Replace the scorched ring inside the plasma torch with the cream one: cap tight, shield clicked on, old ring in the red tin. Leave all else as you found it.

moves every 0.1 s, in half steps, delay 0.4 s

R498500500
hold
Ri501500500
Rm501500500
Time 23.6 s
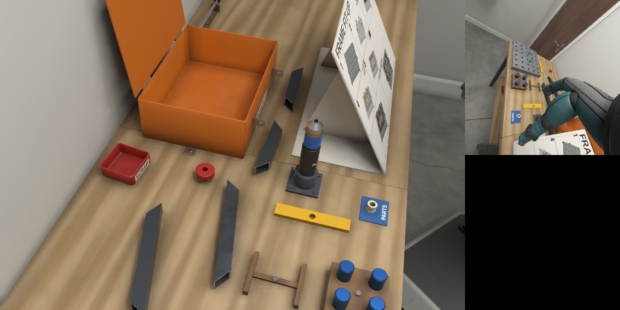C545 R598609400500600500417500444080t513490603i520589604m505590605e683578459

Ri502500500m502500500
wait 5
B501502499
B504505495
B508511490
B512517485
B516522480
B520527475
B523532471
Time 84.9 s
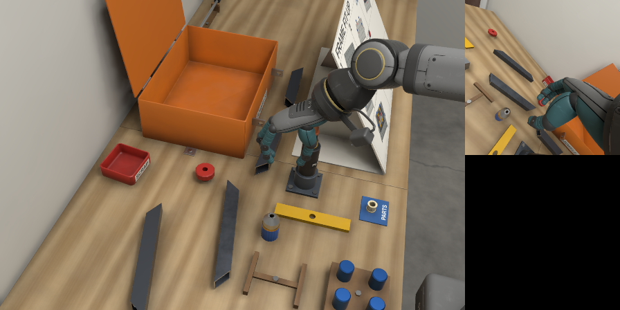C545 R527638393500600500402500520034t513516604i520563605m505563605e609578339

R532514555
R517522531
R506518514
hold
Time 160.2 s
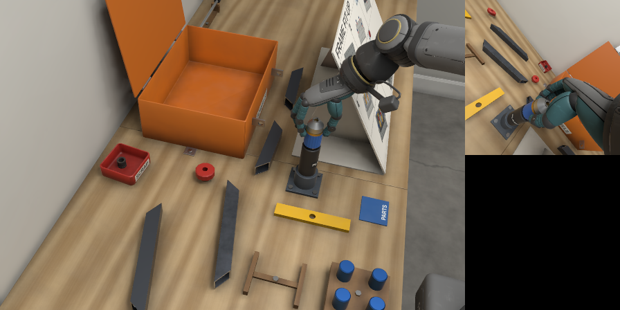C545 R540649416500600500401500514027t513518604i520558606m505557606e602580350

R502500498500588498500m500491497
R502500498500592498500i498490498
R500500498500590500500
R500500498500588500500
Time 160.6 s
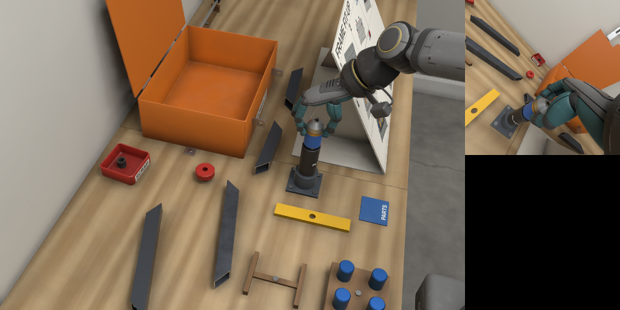C545 R540650416500600499409500542024t512520604i521557605m506557605e604579344

R500500498500590500500
R500500498502596500500
R500500500502604500500
R500500500502612498500
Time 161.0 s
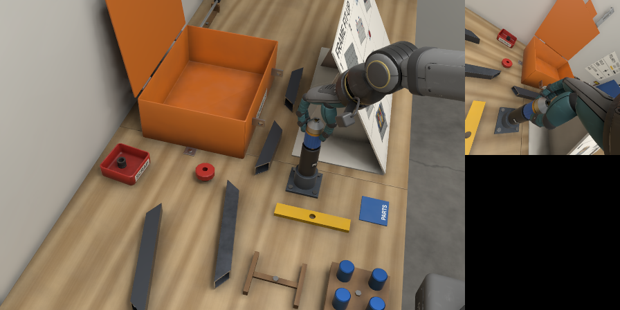C545 R540650416500600499446501584024t512521604i520558606m506558606e605578339

R500500500502618498500t503516496i498488497m499490496e446520568
R498500500500622498500
R500500500500624498500
R500500498500622498500
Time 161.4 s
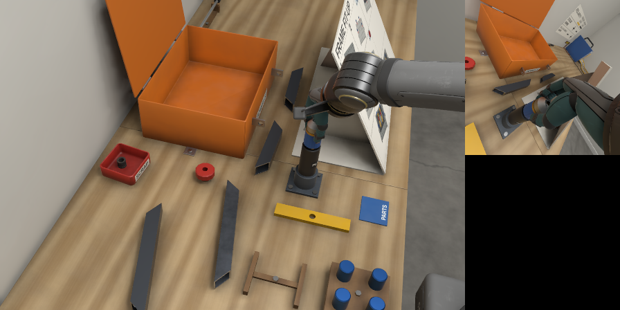C545 R540650416499600499507501600024t512521604i520558606m506558606e600579343

R498500498500622498500
R498500498500620500500
R498500498500610498500
R498500498500592498500
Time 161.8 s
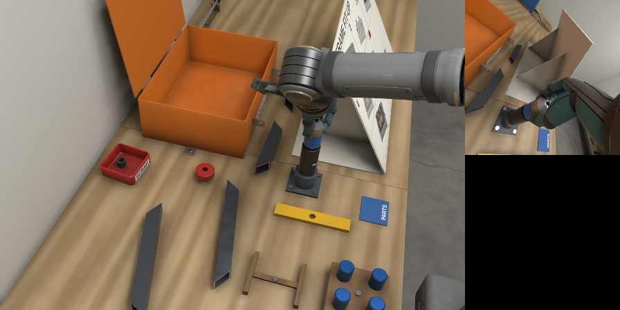C545 R540650416499600500575501566024t513520604i520557606m505557605e588585357

R498500498500562498500t501509498i499495499m500496499
R500500498500528500500t499500500i500499500m500500501
R500500498500494500500t500499500i500501500m500501500
R500500500500466500500t500498500i500501500m500502500
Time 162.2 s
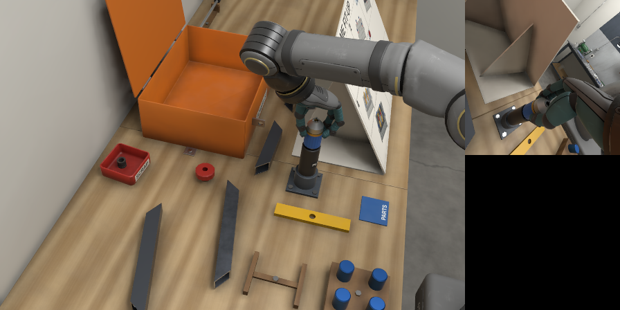C545 R540650416500600501600500502024t513520604i520557606m505557605e577596367

R500500500500436500500t500498500i500502500m500502499
R500498500500408502500t500497500i500503500m500503500e547448460
R502498500500388500500t500495500i500506499m500505500
R502498500500380500500t500497500
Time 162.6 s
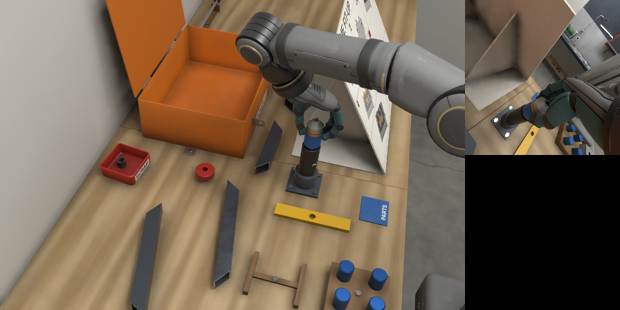C545 R540650415500600501600500497028t513518605i520559606m505558605e577597367

R500498500500378500500i500503500
R500498500500378500500
R500500502500380500500i500499500
R500500502500380500500
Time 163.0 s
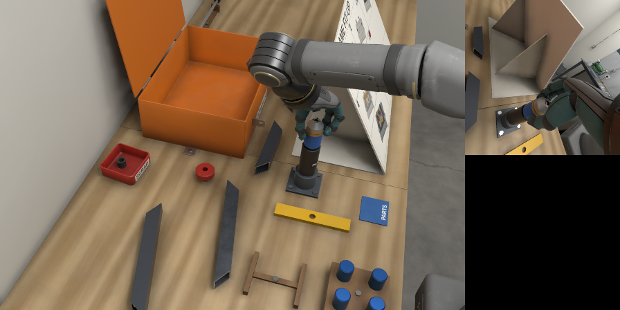C545 R540650415499600500581500558036t513515605i520564605m505563605e586587359

R500500502500384500500
R500498500500390502500
R498498502500398502500
R498498504500406502500
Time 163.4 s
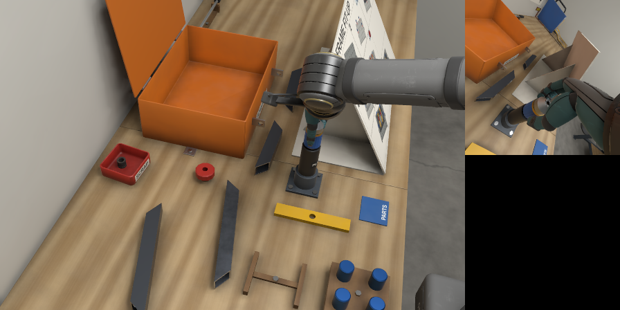C545 R540650415500600499517501598037t513514605i520564605m505564605e599580346

R498498506502412500500
R498500504502414500500
R498500502500408500500
R496498502500402502500t500501500i500499500m500499500
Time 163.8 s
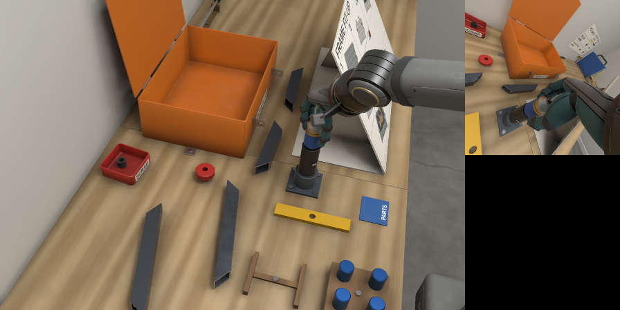C545 R540650415500600499453501588037t513514605i520564605m505564605e605578339

R496498502500406502500t500505500i500495500m500495500
R496498500500418502500
R498500500500446502500t500505500i500495500m500495500
R498500500500476502500t500504500i500495500m500495500
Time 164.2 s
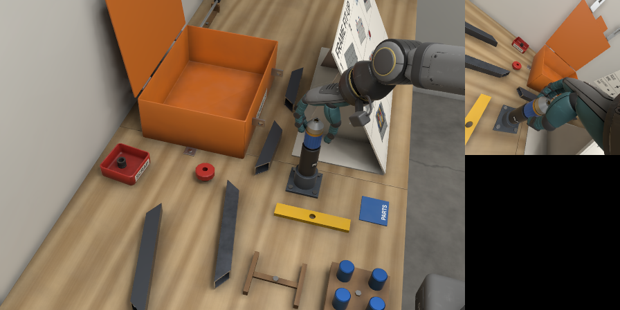C545 R540650416501600499413501549037t513514605i520564605m505564605e604579343

R498500500500498500500t499504500i500495500m500494500
R500500500500506500500t500502500i500499500m500499500
R500500500500506500500t500509498i499497499m500496498
Rt501516496i499494498m500494497
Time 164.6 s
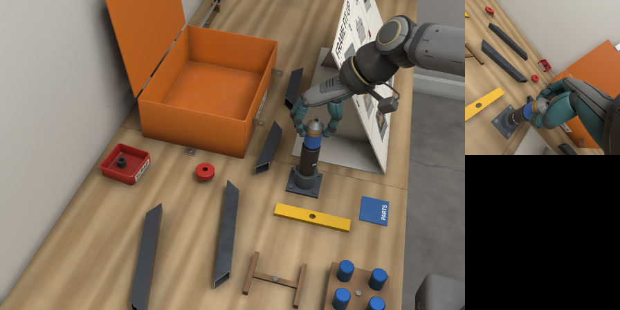C545 R540650416500600499401500513027t513519605i520559605m505559606e602580350

Rt501518495i499492498m500491497
Ri499492498m500491497
Rt502518495i499490498m500490497
hold
